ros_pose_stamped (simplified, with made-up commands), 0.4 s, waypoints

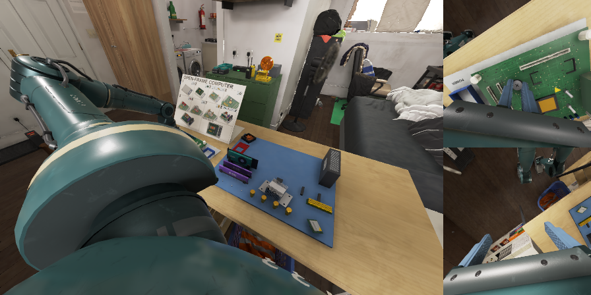R 328 -269 295, 1 1 -100, 0 100 1, 110. L 175 640 37, 0 1 -100, 29 96 0, 17. Base. Head 57 40. Camera 75 71 497, 42 64 -64, 84 -54 0
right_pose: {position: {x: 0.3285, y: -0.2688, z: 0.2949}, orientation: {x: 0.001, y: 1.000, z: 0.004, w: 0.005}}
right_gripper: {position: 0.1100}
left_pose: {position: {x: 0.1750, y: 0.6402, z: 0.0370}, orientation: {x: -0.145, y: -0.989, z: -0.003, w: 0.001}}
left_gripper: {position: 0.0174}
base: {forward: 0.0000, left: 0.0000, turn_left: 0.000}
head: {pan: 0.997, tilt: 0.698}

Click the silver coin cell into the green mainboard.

right_pose: {position: {x: 0.3285, y: -0.2685, z: 0.2951}, orientation: {x: 0.001, y: 1.000, z: 0.004, w: 0.005}}
left_pose: {position: {x: 0.1757, y: 0.6399, z: 0.0390}, orientation: {x: -0.146, y: -0.989, z: -0.004, w: 0.004}}
left_gripper: {position: 0.0324}
base: {forward: 0.0000, left: 0.0001, turn_left: 0.000}
